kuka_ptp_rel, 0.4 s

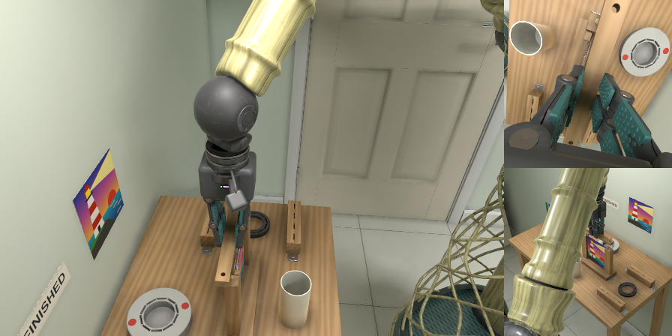R joints 133 5 16 93 -22 -44 142, 805 -121 207, 0 0 -100, 89 -46 0, 21. Torso joints 642. Base. Camera 952 330 691, -30 -74 -60, -93 38 0

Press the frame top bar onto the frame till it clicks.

PTP_REL {A1 0.37, A2 0.56, A3 0.15, A4 1.35, A5 -0.86, A6 0.69, A7 1.21}
GRIP(0.0)
SET_torso({t1 1.2})
